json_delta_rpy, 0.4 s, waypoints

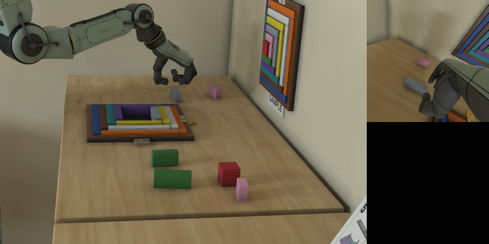R 213 560 47, -17 14 -98, 66 75 -1, 17, tips 22 31 129, 23 82 131, 8 52 89, -13 48 79. Base. Camera 1295 -821 542, -57 75 -33, 79 61 5

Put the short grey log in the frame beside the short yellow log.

{"arm": {"position": {"x": -21.8, "y": 43.3, "z": -8.0}, "rotation": {"roll": 1.9, "pitch": 1.5, "yaw": 0.9}, "thumb": {"thumb_x": 0.1, "thumb_y": -0.8, "thumb_z": 0.4}, "index": {"index_x": -0.2, "index_y": 0.0, "index_z": -0.1}, "middle": {"middle_x": 0.0, "middle_y": 0.4, "middle_z": -0.8}, "ring": {"ring_x": 0.0, "ring_y": 0.0, "ring_z": -0.7}}, "base": {"forward": 0.4, "left": -0.1, "turn_left": 0.0}}
